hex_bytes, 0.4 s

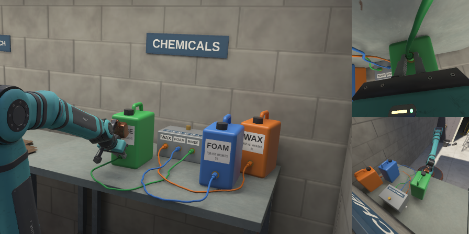R -210 454 1350, 26 64 72, -94 0 34, 20. Camera 520, 1 20 98, 100 -6 0

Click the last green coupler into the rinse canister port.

83E7FF7CF800800800FFF
